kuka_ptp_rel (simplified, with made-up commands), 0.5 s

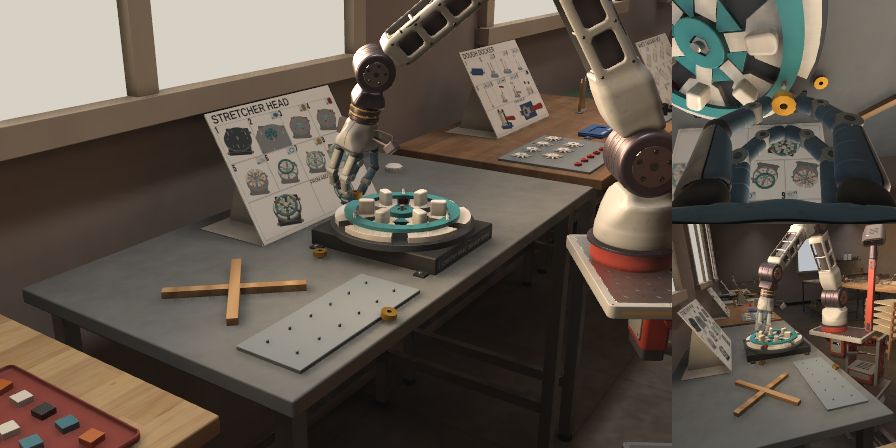R joints 1 21 108 -13 39 -46, 853 -41 131, 21 -14 -97, 58 82 0, 21, tips 19 -18 146, 18 19 146, -18 6 142, -18 -5 142. Torso joints 373. Base. Camera 771 1427 584, 7 -94 -34, -100 -7 -2

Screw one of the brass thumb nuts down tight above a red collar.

PTP_REL {A1 0.07, A2 0.79, A3 -0.28, A4 0.01, A5 0.14, A6 -0.14}
GRIP(6.6)
